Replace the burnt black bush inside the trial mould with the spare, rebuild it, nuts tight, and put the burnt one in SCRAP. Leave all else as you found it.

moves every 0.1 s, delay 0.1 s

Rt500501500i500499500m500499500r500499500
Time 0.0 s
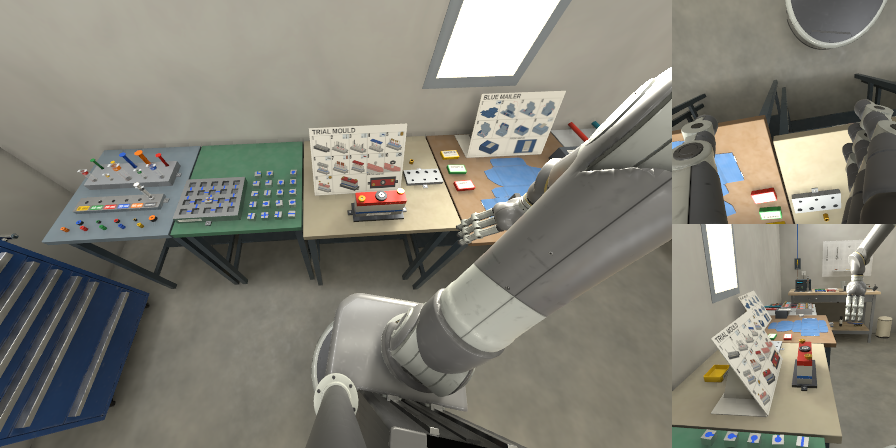C559 R629665340500600500401500516152t500408676i530590678m500590678r470590678e573531291

R499500500500501500500t500509500i500491500m500491500r500491500
R497500500500502500500t500512500i500488500m500488500r500488500
R494500501500506500500t500511499i500489499m500489499r500489499
R489500501500510500500t500508499i500490499m500490499r500490499
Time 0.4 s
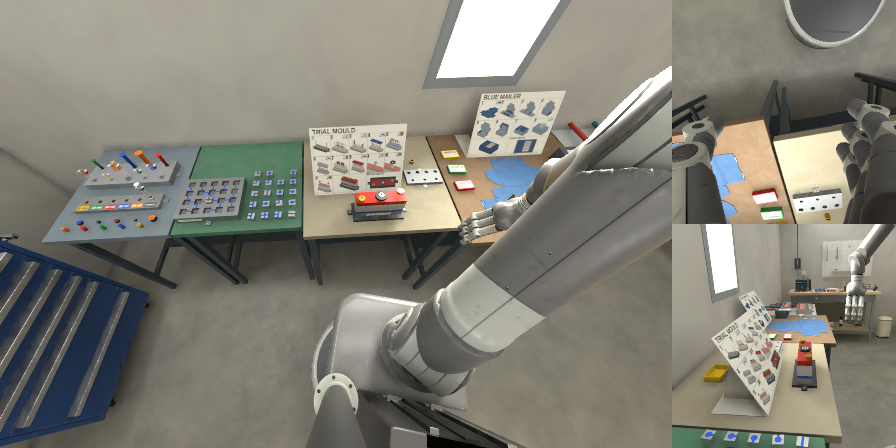C559 R628665340500600500402500519140t500417677i530580679m500580679r470580679e573530290

R482501502500516500500t500507500i500489500m500489500r500489500
R476501503500522500500t500507500i500488500m500488500r500488500
R471500504500526500500t500507500i500488500m500488500r500488500
R469501504500529500500t500507500i500488500m500488500r500488500
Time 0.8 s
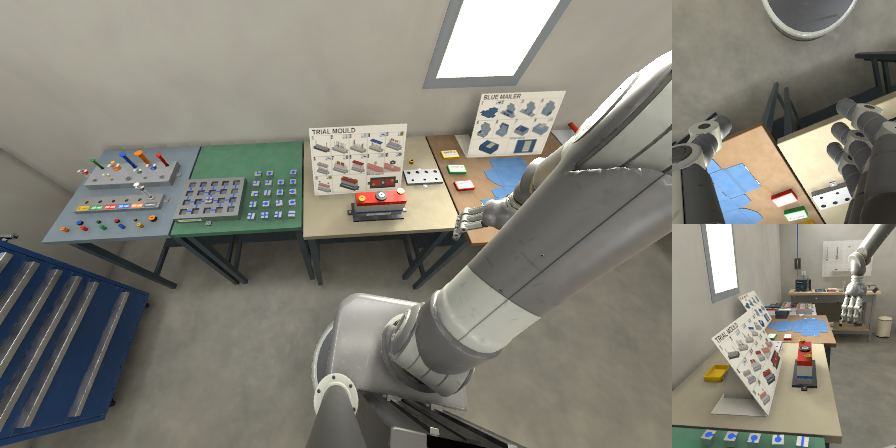C559 R619665341500600500411500546118t500425676i530567678m500567678r470567678e568529290

R468501504500530500500t500508499i500488500m500488500r500488500
R468501504500530500500t500508499i500488500m500488500r500488500
R467501504500530501500t500509499i500488500m500488500r500488500
R468501504500530501500t500510500i500488500m500488500r500488500
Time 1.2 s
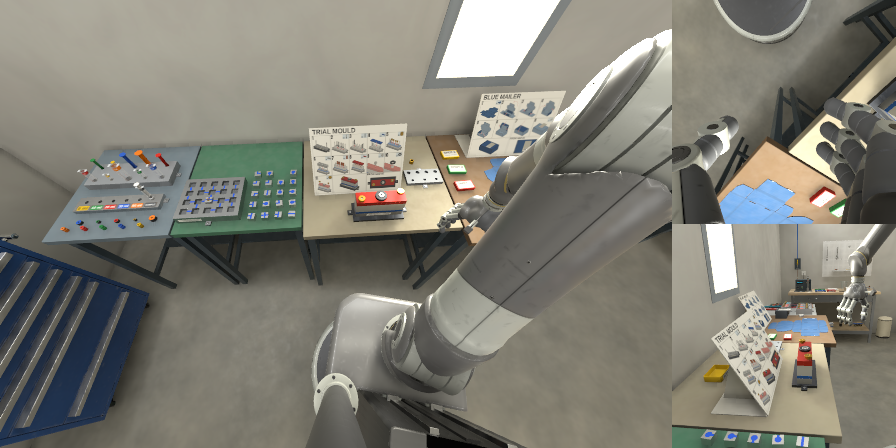C559 R604666343501600500442500581096t500434676i530553678m500553678r470553678e561527289

R468501504500530500500t500511500i500488500m500488500r500488500
R468501504500530500500t500511500i500488500m500488500r500488500
R467501504500530501500t500511500i500488500m500488500r500488500
R468501504500530501500t500512500i500495500m500495500r500495500
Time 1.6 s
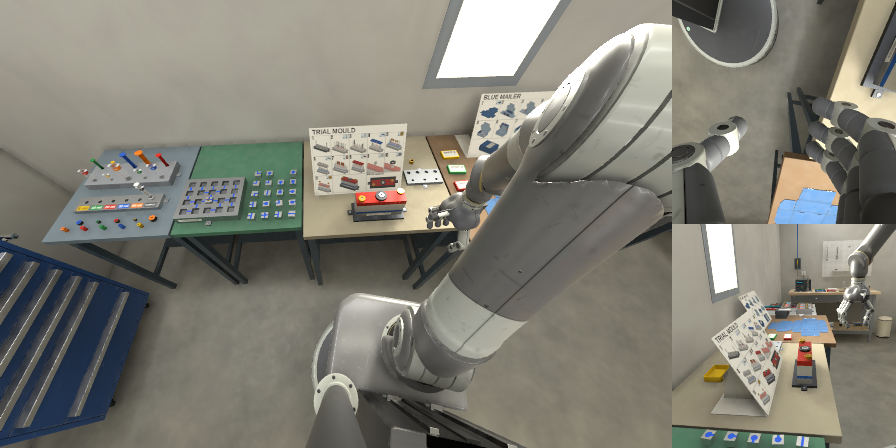C559 R590666344501600500485500599071t500445676i530539678m500539678r470539678e554525287

R468501504500530500500t500512500i500495500m500495500r500495500
R468501504500530500500t500512500i500497500m500497500r500497500
R468501504500530501500t500512500
R468501504500530501500t500503500i500498500m500498500r500498500
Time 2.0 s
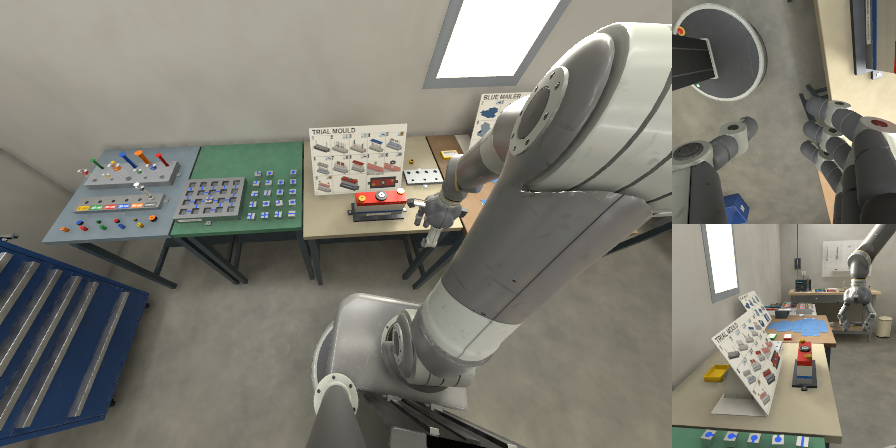C559 R575667346500600500531500595052t500458676i530533678m500533678r470533678e549524286

R468501504500530500500t500513497i500492498m500492498r500492498
R467501504500530500500t500502500i500499500m500499500r500499500
R468501504500530501500t500512498i500495499m500495499r500495499
R469501504501530501500t500500501i500504501m500504501r500504501
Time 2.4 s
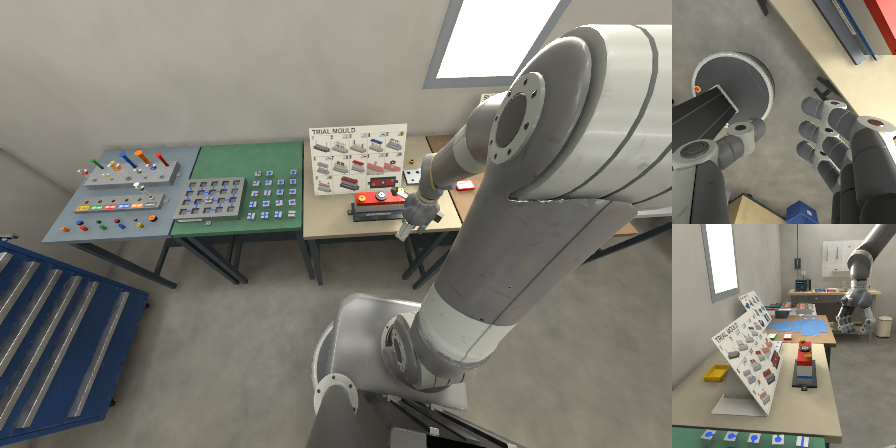C559 R561667348500600500571500571039t500466675i530528677m500528677r470528677e544524285

R468501504501530500500
R467500504500530500500
R467501504500530501500
R468501504500530501500
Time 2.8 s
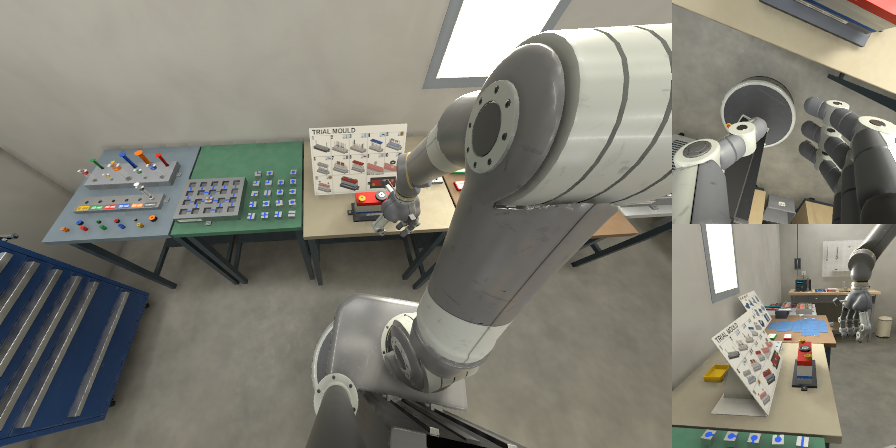C559 R546668350501600500595499531041t500467675i530531678m500531678r470531678e539524285

R469501504500530501500
R468501504500531500500
R468501503500530500500
R468501504500530501500
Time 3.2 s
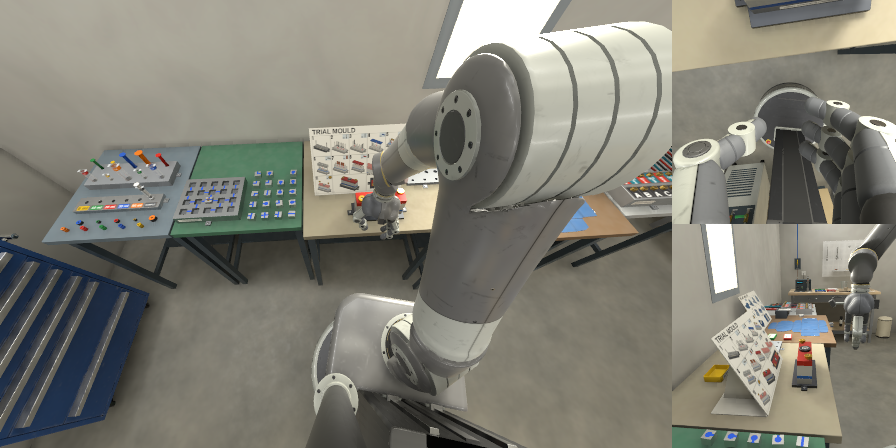C559 R532668351501600500599499484042t500467676i530532678m500532678r470532678e533525286

R468501504500530501500
R468501504500530500500e480504501
R468501504501530500500
R468501504501530500500
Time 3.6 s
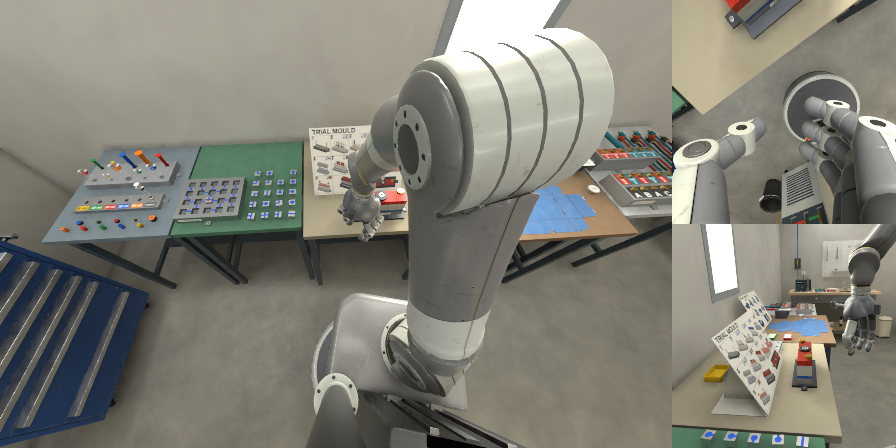C559 R517669353500600500581500441042t500467676i530532678m500532678r470532678e526526287

R470501504500529500500
R471501503500527501500
R475501503500523501500
R482500502500517500500
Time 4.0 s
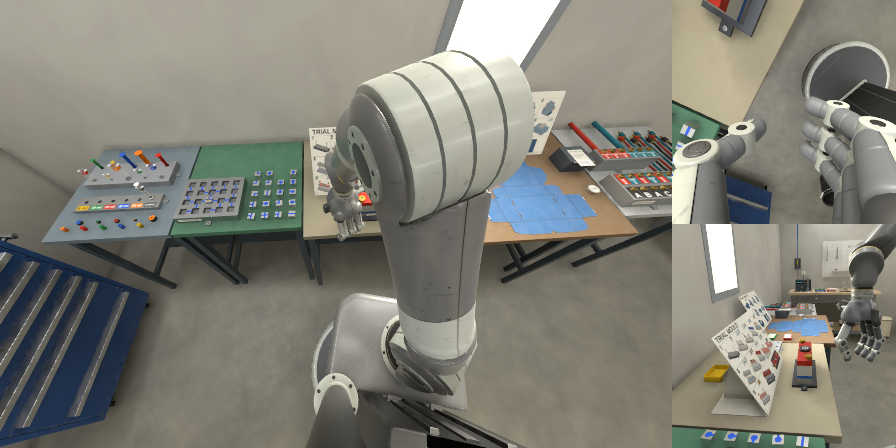C559 R504669354500600500548500413042t500467676i530532678m500532678r470532678e517529287

R489500502500511500500
R494500501500506500500
R497500500
R499500500500501501500
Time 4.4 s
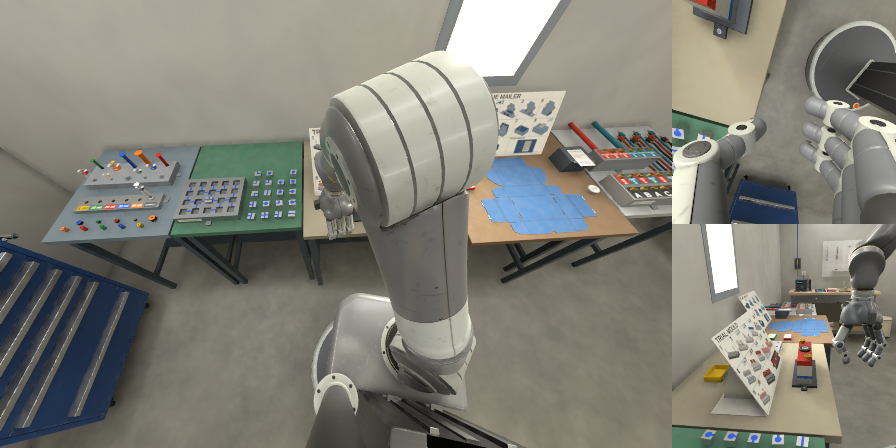C559 R499669355501600500535500406042t500467676i530532678m500532678r470532678e513530287

hold
hold
hold
B503500496
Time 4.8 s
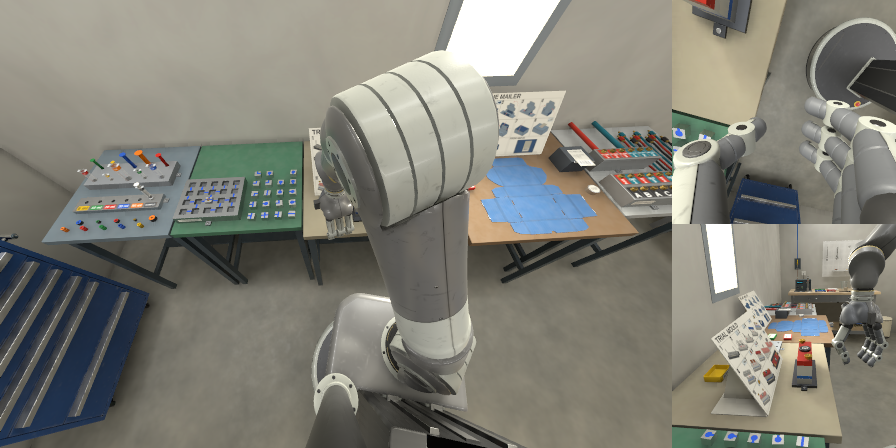C559 R499669355500600500534500406042t500467676i530532678m500532678r470532678e513530287

B511500484
B522499468
R502501503500500500500 B532499454
B540498444
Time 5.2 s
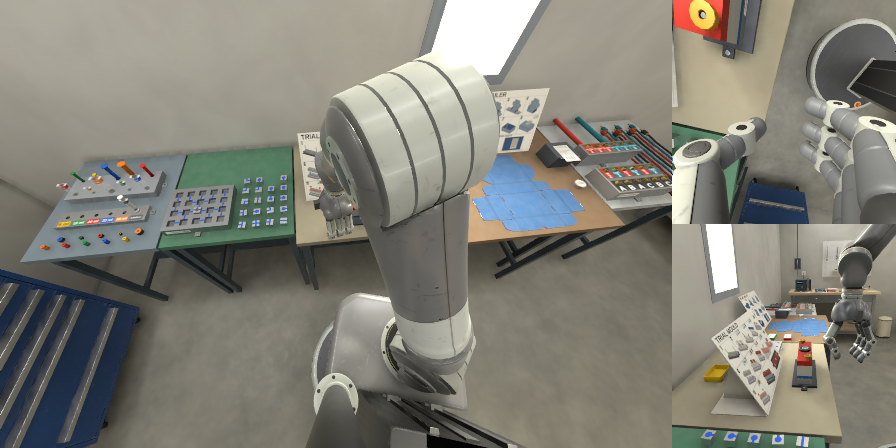C559 R499669355500600500534500406042t500467676i530532678m500532678r470532678e512530285

B545497436
R502500501 B548497433
B548497435
B545497437
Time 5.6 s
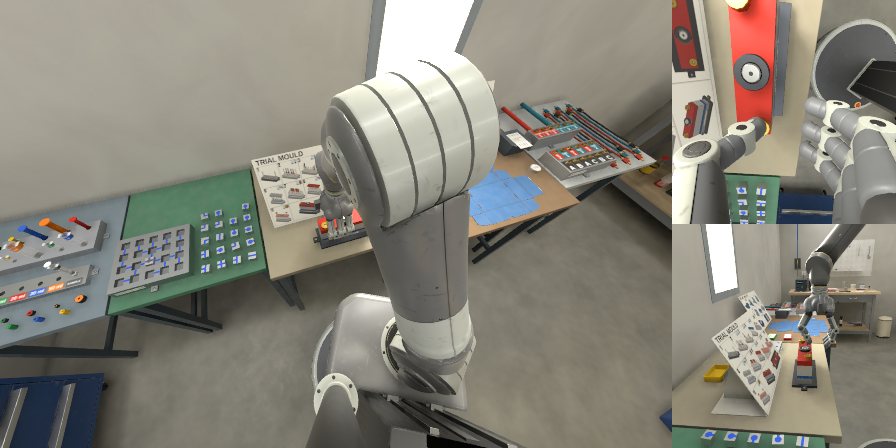C559 R499670355500600500534500406042t500467676i530532678m500532678r470532678e512530283

B538498445
B531498457
B522499469
R499499498 B511499485
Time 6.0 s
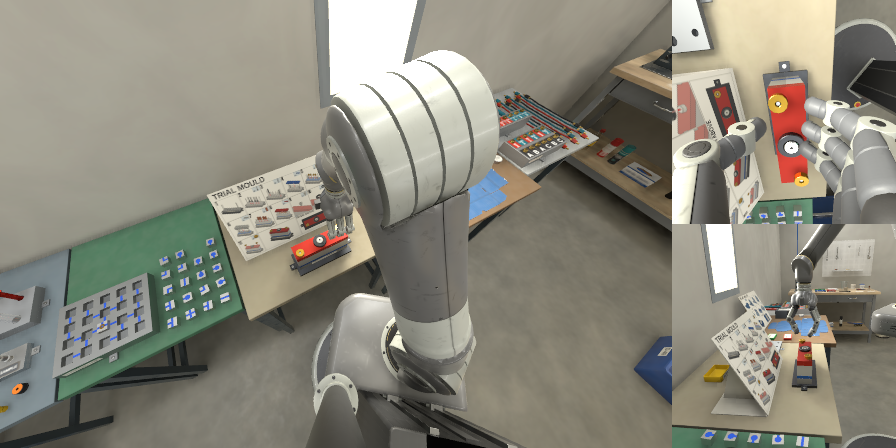C559 R499670355500600500534500406042t500467676i530532678m500532678r470532678e512530285

R498499498
R498499497
hold
hold
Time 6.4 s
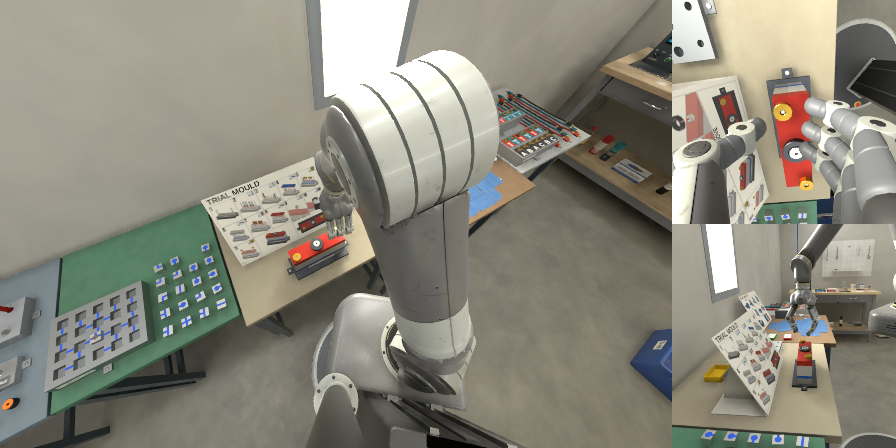C559 R499669355500600500534500406042t500467676i530532678m500532678r470532678e513530288

hold
hold
hold
hold
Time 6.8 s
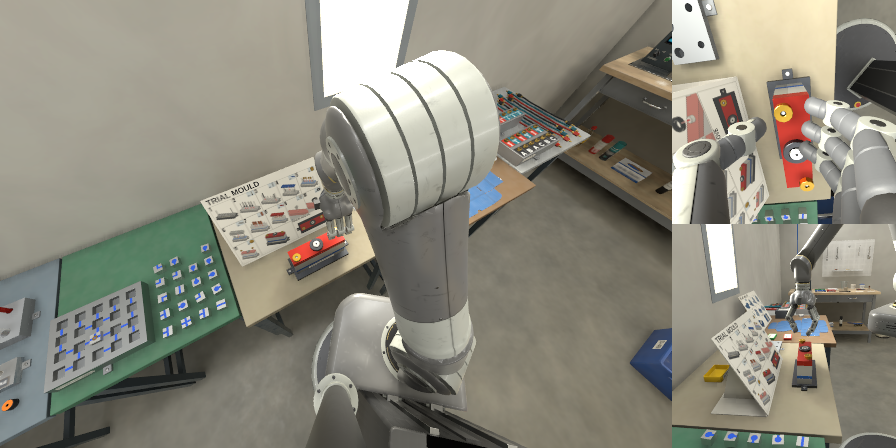C559 R499669355500600500534500406042t500467676i530532678m500532678r470532678e513530287

R501500501500497500500
R502500501500494500500
hold
hold
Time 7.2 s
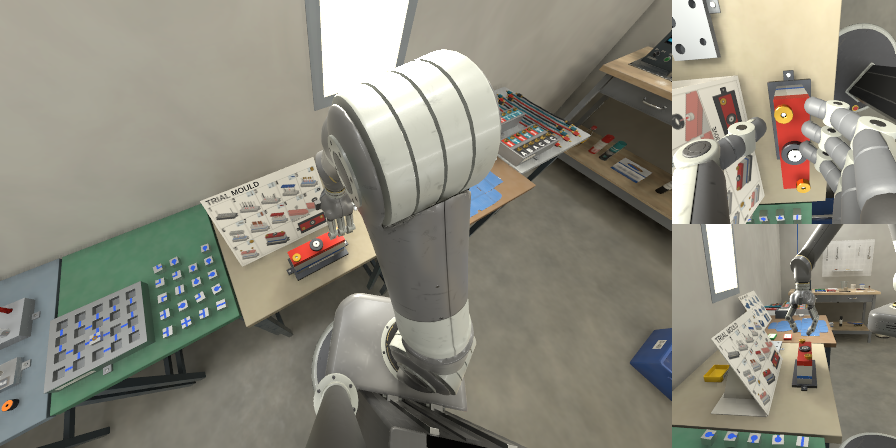C559 R499670355500600500539500408042t500467676i530532678m500532678r470532678e513530287

hold
R499506499
R499512499
R499518500
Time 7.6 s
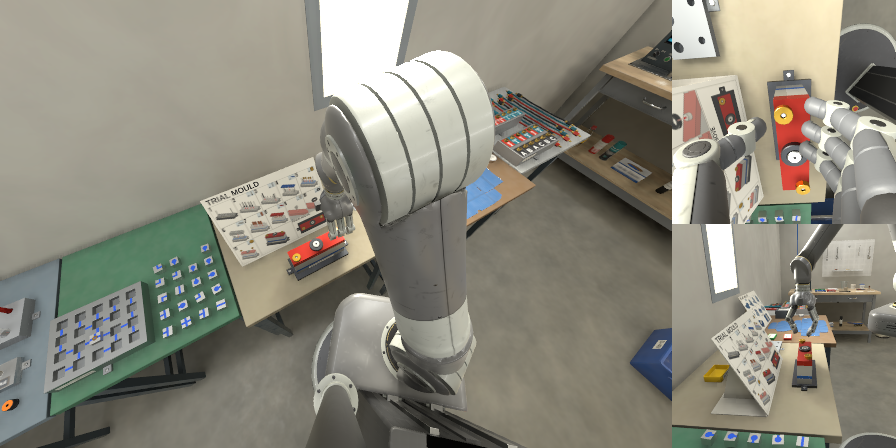C559 R499671355500600500539500408042t500467676i530532678m500532678r470532678e513530288

R499522500
R499519499500499500500
R500513499
R501507500
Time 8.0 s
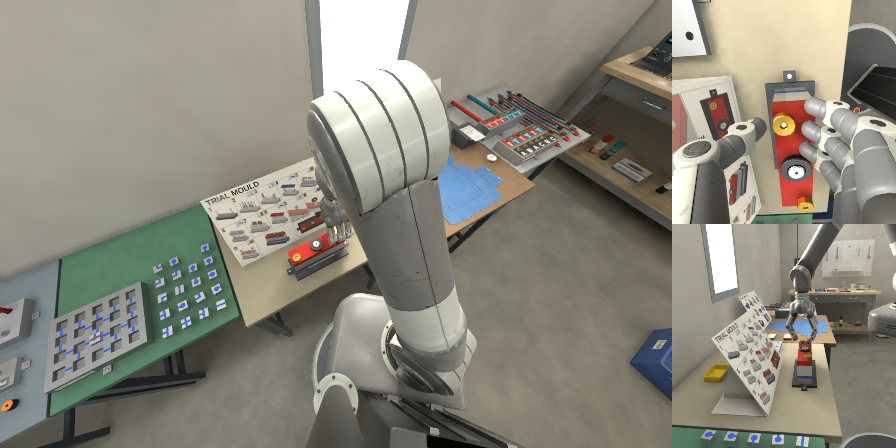C559 R499680355500600500540500408042t500467676i530532678m500532678r470532678e509534293

hold
hold
Rt500504500i500496500m500496500r500496500
Rt500511500i500489500m500489500r500489500
Rt500504499i500498499m500498499r500498499
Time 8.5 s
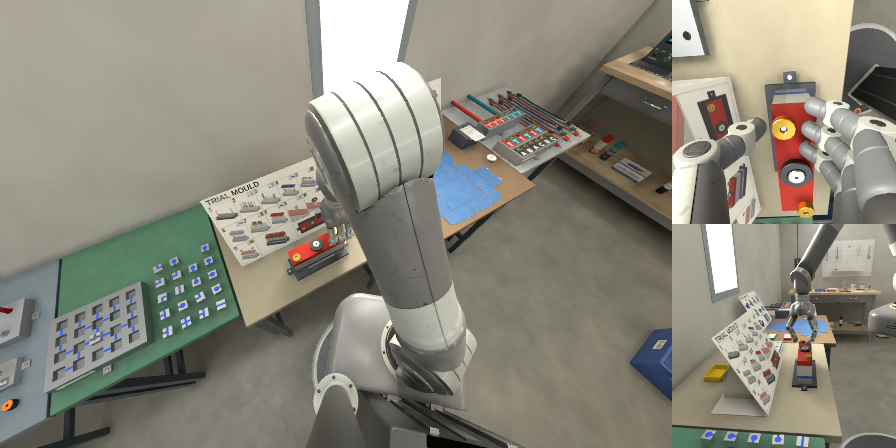C559 R499681355500600500540500408041t500467676i530531678m500531678r470531678e508535294

Rt500502500i500498500m500498500r500498500
Rt500504500i500495500m500495500r500495500
Rt500506499i500495500m500495500r500495500
Rt500512496i500493498m500493498r500493498
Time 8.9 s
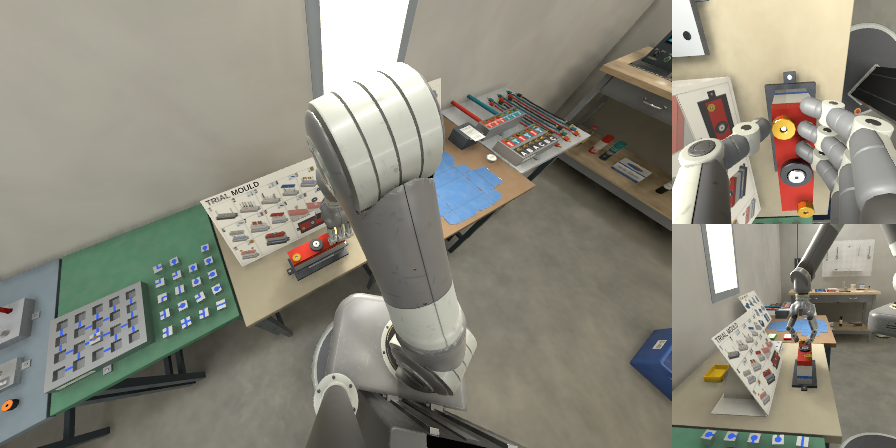C559 R499681355500600500540500408030t500473675i530526678m500526678r470526678e508535294

Rt500516494i500493497m500492497r500493497
hold
Rt500515495i500495499m500490497r500495499
Rm500488497
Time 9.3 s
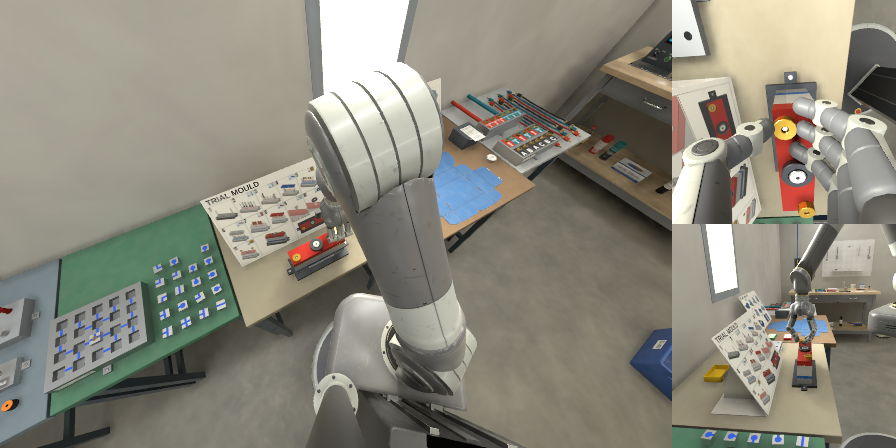C559 R499681355500600500540500408024t500477674i530517676m500525678r470517676e508535294

hold
Ri500498500r500498500
R500499498500496500500m500487496
R500499498500475500500
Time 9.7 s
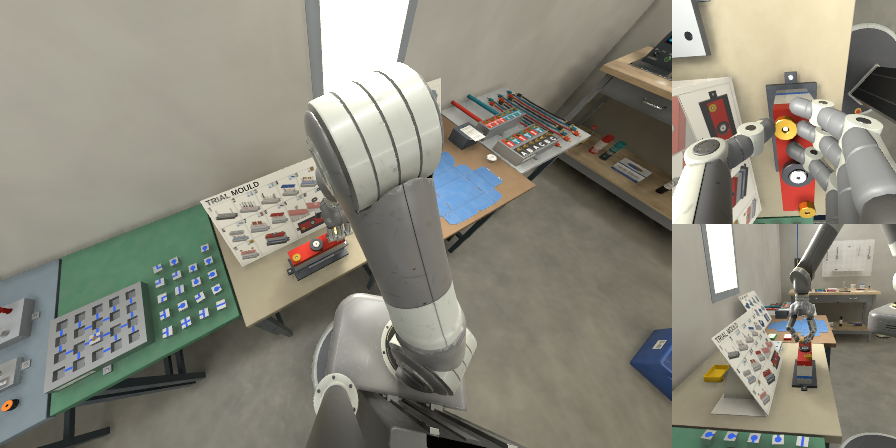C559 R499681355500600500540500408024t500478675i530514675m500525678r470514675e508535294

R501500498500453500500
R501500498500444500500t500513496
R501499498500442500500t500512496
R502499498499442500500i500501501m500488497r500501501
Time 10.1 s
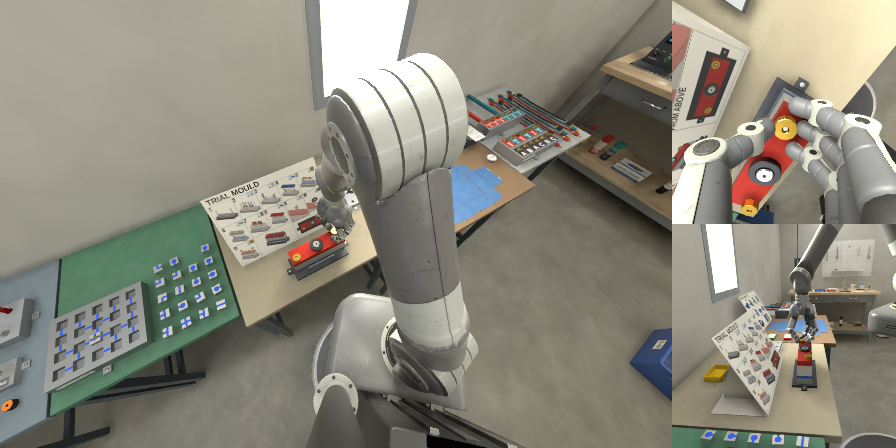C559 R498681355500600500590500455024t500478675i530514675m500525678r470514675e513534296

R502500498499441500500t500511497
R502500499500441500500t500510497m500489497
R502500499500442500500t500509497i500501500r500501500
R502500499500442500500t500508497i500502500m500491498r500502500
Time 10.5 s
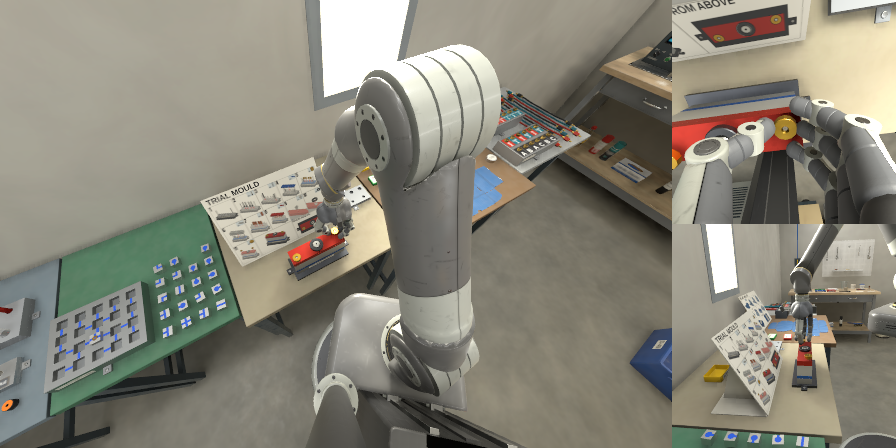C559 R498681355500600500591500542024t500477675i530515676m500525678r470515676e520533299

R503500500500442500500t500506498m500492498
R503500500499443500500i500502501r500502501
R502500501499444500500m500491498
R502500501500444501500t500508497m500490497
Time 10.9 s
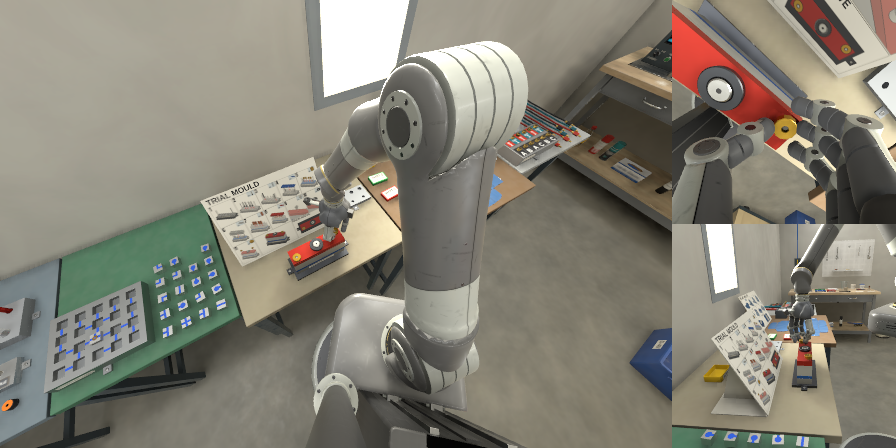C559 R498681355500600500525500597025t500477675i530517677m500525678r470517677e526533302

R502500501500444501500
R502500501500445500500t500508498
R501500501500445500500t500507498m500491498
R501500501500444500500
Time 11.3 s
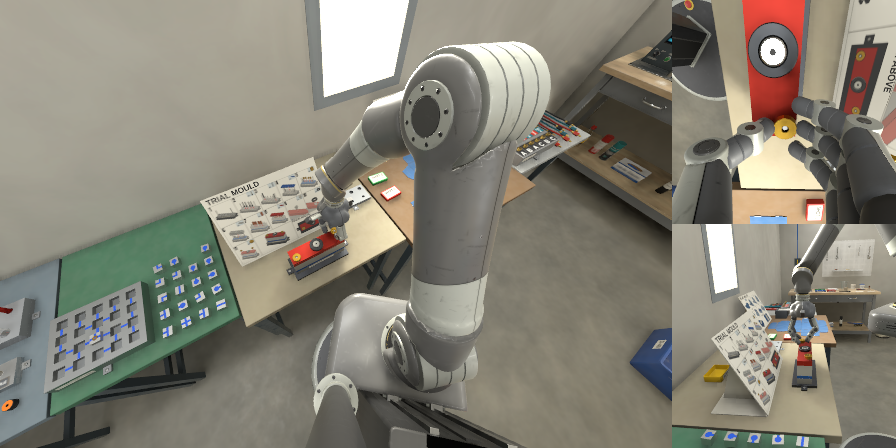C559 R498681355500600500444500583024t500477675i530517677m500524678r470517677e532533305

R501500501500445500500
R500500501500445500500
R500500501500445500500t500506498m500492497
R500500501500445500500i500501500r500501500
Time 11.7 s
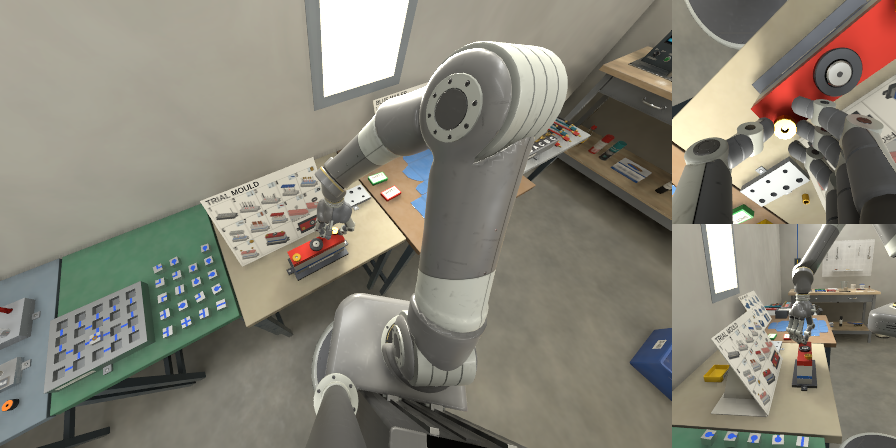C559 R499681355500600500401500511025t500476676i530517677m500524679r470517677e539534308

R500500501500445500500
R499500500500445500500m500492498
R499500500500446500500t500507498
R499500500500448500500t500508497i500499499m500491497r500499499
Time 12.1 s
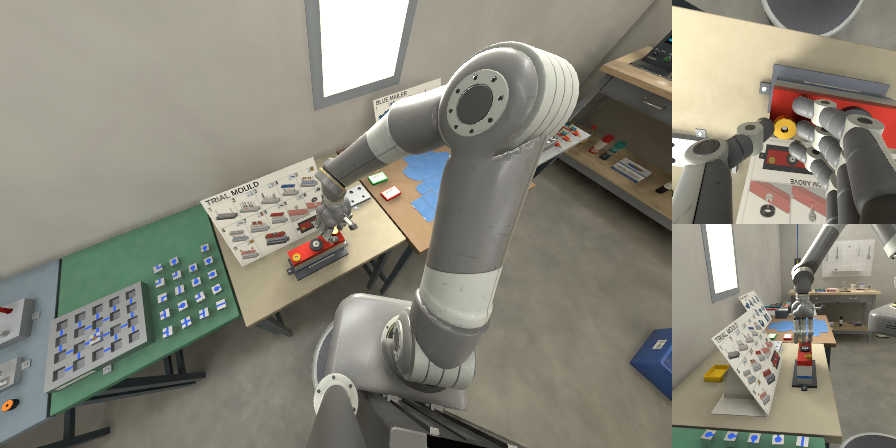C559 R499681355500600500426500432025t500476676i530518677m500524678r470518677e545536311

R499500500500454500500t500509497
R500500499500469500500t500505499i500499500m500494499r500499500
R499499499500494500500t500501500i500501501m500499500r500501501
R499498499500519500500t500498500i500502501m500501500r500502501
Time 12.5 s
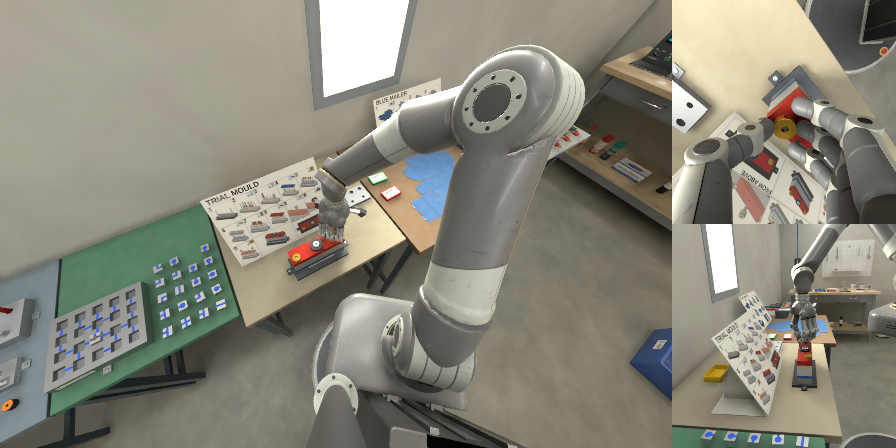C559 R499680355500600500474500403025t500476676i530517677m500524679r470517677e551538314

R500499499500539500500t500497500i500504501m500503500r500504501
R500499499500551500500t500496500i500505500m500504500r500505500
R500499500500554500500t500494500i500509500m500507500r500509500
R500500500500555500500t500494499i500508500m500503499r500508500
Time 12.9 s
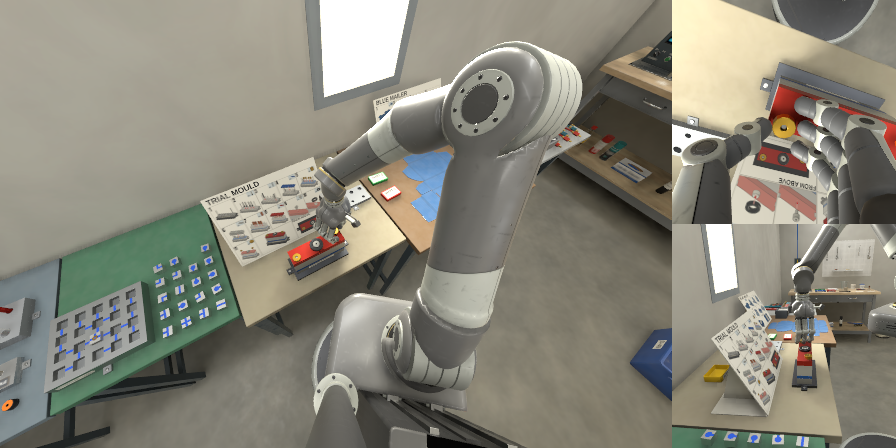C559 R499680355500600500422500437032t500473676i530521677m500527679r470521677e547536311

R501500500500555500500t500496500
R501500500500555500500i500504501r500504501
R500500500500554500500
R500500500500554500500
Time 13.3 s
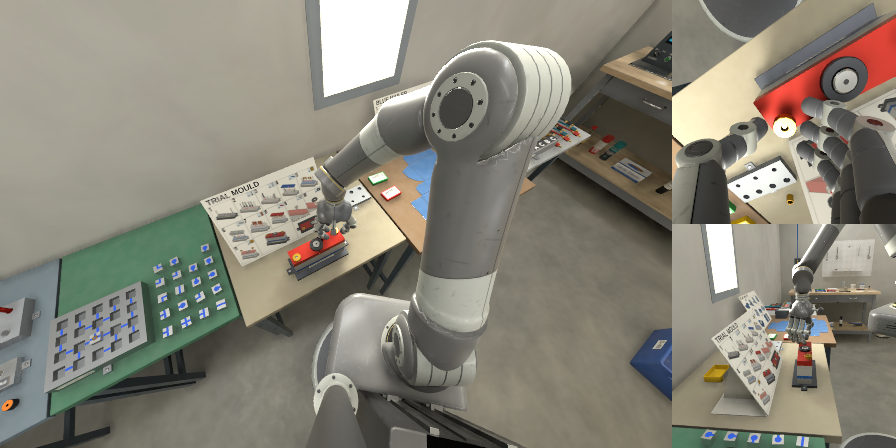C559 R499680355500600500402500517038t500468676i530528678m500530678r470529678e540534308

R500500500500554500500
R500499500500555500500
R500499500500555500500
R500500499500554500500
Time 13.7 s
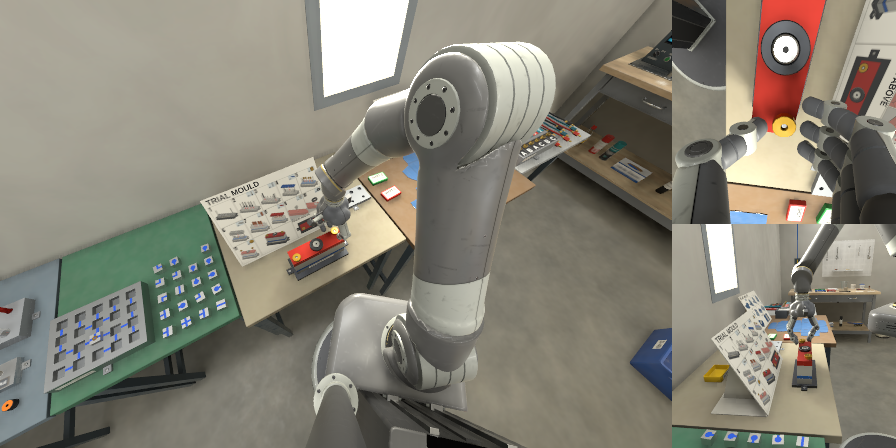C559 R499680355500600500448500586038t500468676i530529678m500530678r470529678e534533305

R500500499500554500500
R500500500500554500500
R500500500500554500500
R500500500500555500500
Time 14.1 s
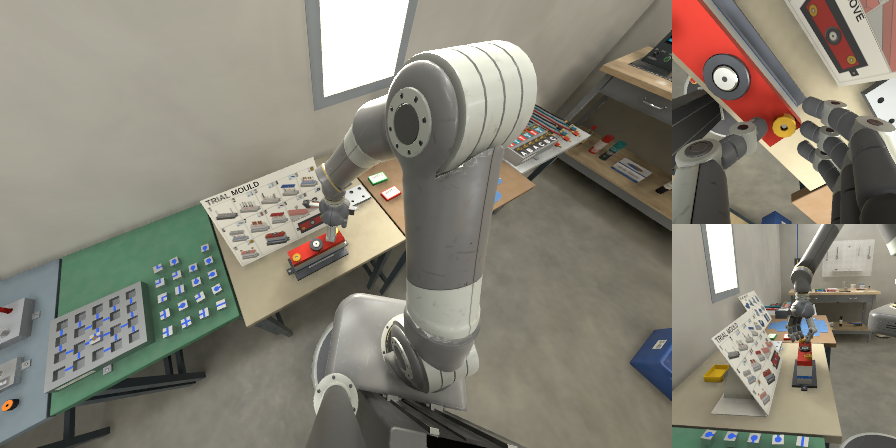C559 R499680355500600500530501595039t500468676i530529678m500530678r470529678e528533302

R500500500500555499500
R500500500500554499500
R500500500500555500500
R501500499500556500500
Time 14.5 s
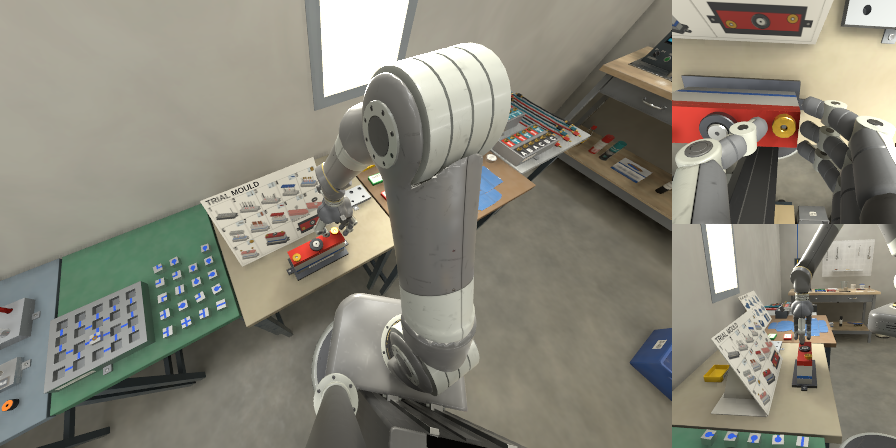C559 R499680355500600499592500540039t500468676i530529678m500530678r470529678e522533300

R501500499500557500500t500505500i500495500m500496500r500495500
R500500500500557499500e487501494
R500500500500557499500t500505500i500495500m500496500r500495500
R500501500500557500500t500505500i500495500m500496500r500494500
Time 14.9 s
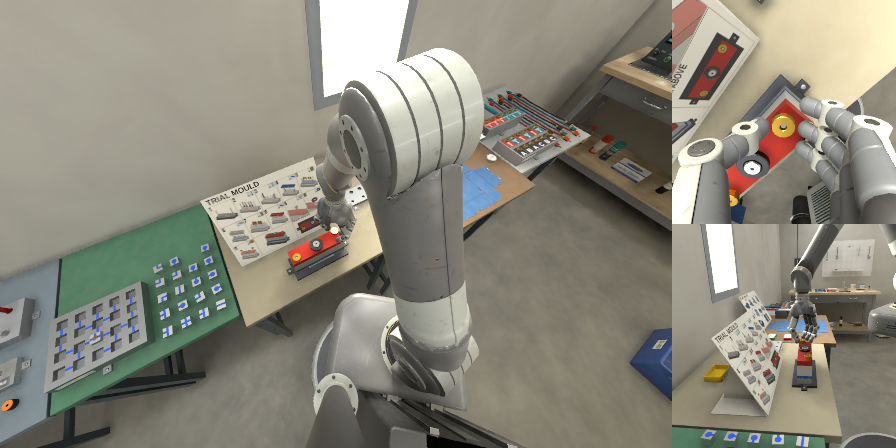C559 R499680355500600499589500454032t500471676i530526678m500527678r470526678e516533297

R500501500500549500500t500505500i500496500m500496500
R500501500500534499500t500501500m500496500
R501501500500512499500t500503499m500499500r500499499
R501501500500485500500t500509497i500496499m500497499r500497499
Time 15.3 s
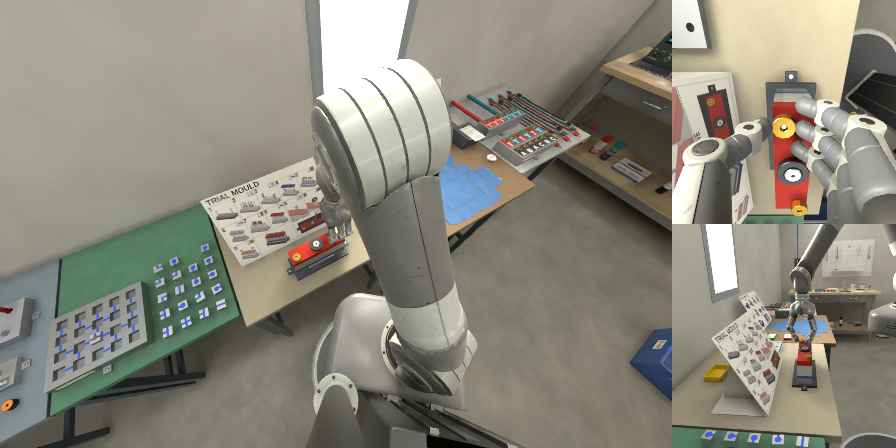C559 R499680355500600500544500410026t500474676i530521678m500524678r470521678e510534294

R500501500500463500500t500515494i500493497m500494497r500494497
R501500500500450500500t500516494i500493497m500493497r500493498
R501500499500443500500i500494498m500491497r500494498
R502500499500441500500t500514495r500496499
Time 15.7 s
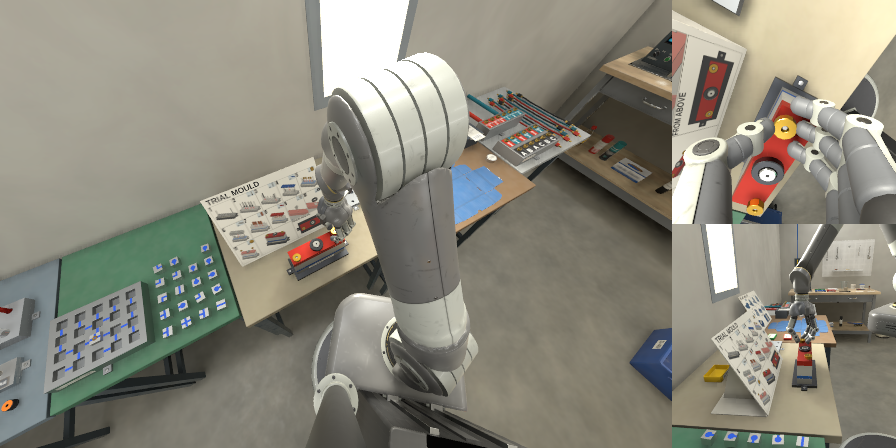C559 R498681355500600500587500450024t500477675i530515676m500524677r470515676e513534296

R502499499500442501500m500489498
R502500499500442501500t500513496m500490498r500499500
R502500499500442500500t500511496i500501500
R502500500500442500500t500510497i500502501m500491498r500501501
